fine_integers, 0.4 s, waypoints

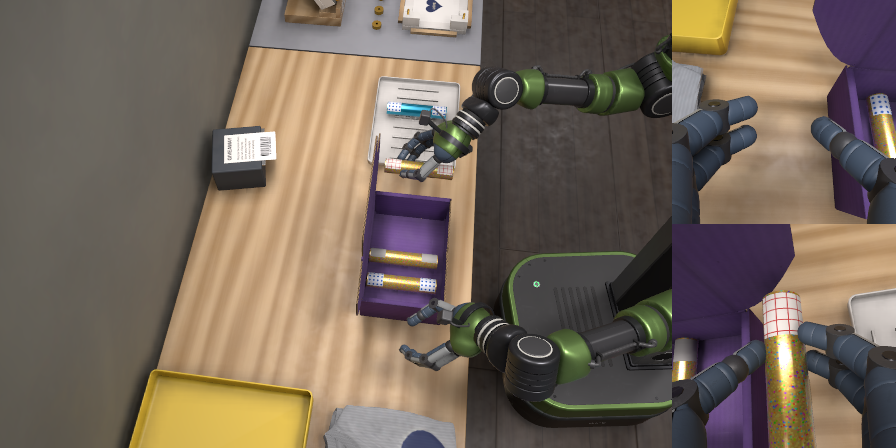R 586 -121 126, 67 -4 -74, -17 -98 -11, 22, tips 0 -20 145, 12 18 146, -12 20 146. L 604 247 133, 75 -15 -65, -19 -98 0, 38, tips 0 28 146, 12 -27 147, -12 -27 147. Base. Camera 717 606 1186, 1 -49 -87, -100 2 -3
58612,-12092,12581,-28762,3137,-11159,2192,0,-1986,14474,1152,1789,14592,-1151,2042,14633,60403,24677,13324,27669,-2606,12775,3814,0,2828,14570,1152,-2696,14671,-1151,-2696,14672,0,0,0

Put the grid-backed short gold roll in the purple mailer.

60928,-1603,11540,-28659,3118,-11153,694,0,-812,14084,1151,901,14305,-1152,852,14237,61659,19651,12786,28623,-2305,11111,3599,0,2728,14570,1151,-2674,14673,-1152,-2674,14673,18,2,0
